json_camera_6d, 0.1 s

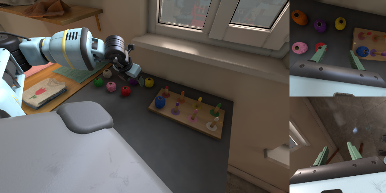R 393 585 280, 34 37 86, -64 77 -7, 60. L -46 -77 614, 26 38 89, 82 39 -41, 70. Base. Head 46 46. Camera 1263, 0 -70 -72
{"right": {"position": [0.393, 0.585, 0.280], "rotation": [0.691, 0.524, -0.497, -0.635, 0.769, -0.073], "gripper": 0.060}, "left": {"position": [-0.046, -0.077, 0.614], "rotation": [0.506, -0.836, 0.213, 0.824, 0.395, -0.407], "gripper": 0.070}, "base": [0.000, 0.000, 0.000], "head": [0.799, 0.799]}

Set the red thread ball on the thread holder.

{"right": {"position": [0.393, 0.585, 0.280], "rotation": [0.691, 0.524, -0.497, -0.635, 0.769, -0.073], "gripper": 0.060}, "left": {"position": [-0.072, -0.081, 0.626], "rotation": [0.421, -0.872, 0.251, 0.882, 0.329, -0.337], "gripper": 0.070}, "base": [0.000, 0.000, 0.000], "head": [0.799, 0.799]}
